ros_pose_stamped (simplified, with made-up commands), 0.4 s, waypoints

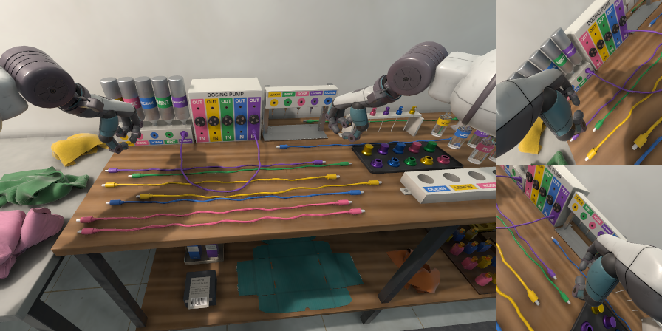R 827 -331 898, 5 -3 -100, 93 36 3, 5, tips 24 40 133, 27 76 135, 8 54 93. L 819 282 900, 4 3 -100, -95 32 -3, 4, tips 24 -40 133, 27 -76 135, 9 -54 93. Base. Head -5 38. Camera 262 -7 1248, 78 -6 -62, -8 -100 0
right_pose: {position: {x: 0.8275, y: -0.3315, z: 0.8978}, orientation: {x: 0.564, y: 0.826, z: 0.000, w: 0.030}}
right_gripper: {position: 0.0046}
right_thumb: {thumb_x: 0.0241, thumb_y: 0.0403, thumb_z: 0.1331}
right_index: {index_x: 0.0266, index_y: 0.0765, index_z: 0.1353}
right_middle: {middle_x: 0.0084, middle_y: 0.0541, middle_z: 0.0930}
left_pose: {position: {x: 0.8191, y: 0.2822, z: 0.9002}, orientation: {x: -0.584, y: 0.812, z: 0.002, w: 0.025}}
left_gripper: {position: 0.0044}
left_thumb: {thumb_x: 0.0242, thumb_y: -0.0403, thumb_z: 0.1334}
left_index: {index_x: 0.0268, index_y: -0.0758, index_z: 0.1355}
left_middle: {middle_x: 0.0088, middle_y: -0.0544, middle_z: 0.0932}
base: {forward: 0.0000, left: 0.0000, turn_left: 0.000}
head: {pan: -0.080, tilt: 0.666}

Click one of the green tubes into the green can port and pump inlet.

right_pose: {position: {x: 0.8104, y: -0.3841, z: 0.8670}, orientation: {x: 0.675, y: 0.738, z: 0.000, w: -0.001}}
right_gripper: {position: 0.0048}
right_thumb: {thumb_x: 0.0241, thumb_y: 0.0401, thumb_z: 0.1331}
right_index: {index_x: 0.0265, index_y: 0.0761, index_z: 0.1353}
right_middle: {middle_x: 0.0083, middle_y: 0.0542, middle_z: 0.0930}
left_pose: {position: {x: 0.8016, y: 0.3093, z: 0.8687}, orientation: {x: -0.699, y: 0.715, z: -0.002, w: 0.004}}
left_gripper: {position: 0.0046}
left_thumb: {thumb_x: 0.0246, thumb_y: -0.0404, thumb_z: 0.1333}
left_index: {index_x: 0.0268, index_y: -0.0759, index_z: 0.1354}
left_middle: {middle_x: 0.0088, middle_y: -0.0545, middle_z: 0.0933}
head: {pan: -0.079, tilt: 0.666}
